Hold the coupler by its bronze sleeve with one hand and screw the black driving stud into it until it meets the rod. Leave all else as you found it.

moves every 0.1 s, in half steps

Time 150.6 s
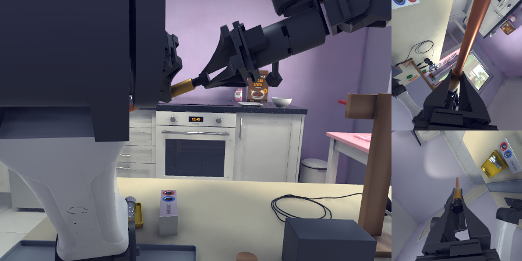C511 R504490377407529523520592466023 L491500383567535565481423561021

R509538479335554525500
R503532476317560531500
R498526471310560536500
R492510471307558544500
R485498472308556550500
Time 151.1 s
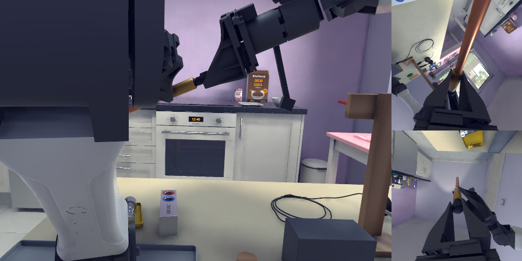C511 R505492377408530525484529406023 L492500382569534564481423561021

R483498472306558552500
R483496474306556552500
R489478474308554554500
R493458475307552558500
R495450479307554562500
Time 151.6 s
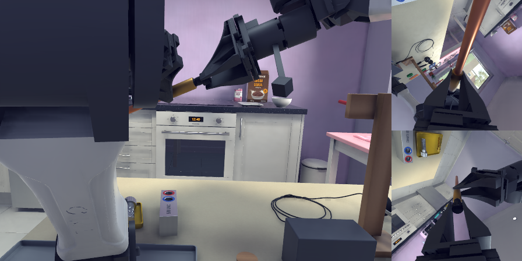C511 R504493375408530526461434435024 L491500382568535564480424562021

R494450483304556564500
R498454486303560561500
R498462486307560558500
R500466486345546549500
R501468492
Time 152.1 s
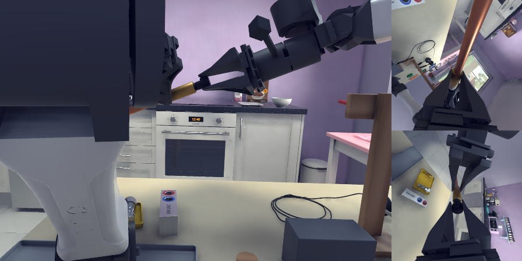C511 R504493374409530527477406527023 L491502382567536564480425563022

R501466492428520527500
hold
hold
hold
R504478486495498507521
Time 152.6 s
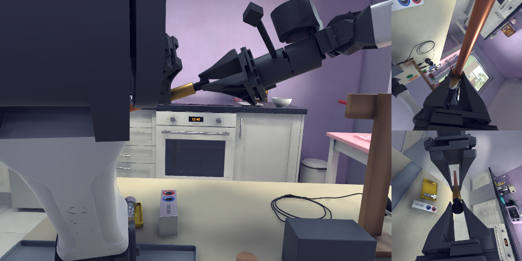C511 R504492374409531527485414548025 L491501382567536565480425563021

R508488487502496502525 L502438518
R526494483504494497500
R545498482505494493510 L500442518
R561496478 L488450515528508506500
R570490473503494492517 L474460515522508501500
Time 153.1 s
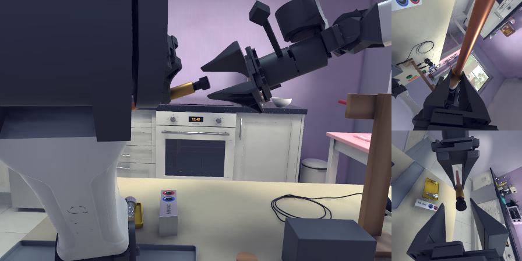C511 R507492373409532527483414547069 L490501383566536565480424562021

R572484475 L455480520503498494500
R568482476 L449500524483486488500
R551490478 L462500525470480482500
R537500483 L477498523464478479500
L481500522459470477500
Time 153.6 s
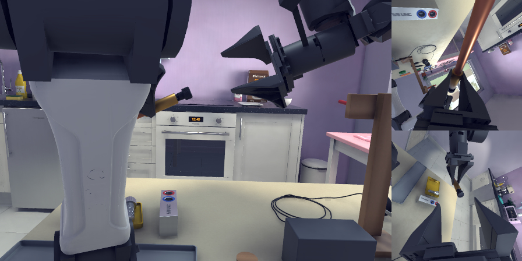C511 R516488371409532527483413546075 L482509385563544563465443575021

L481504522455464476500
L481508520451458476500
L481510522449454475500
L479508522448450477500
L479508523448446477500
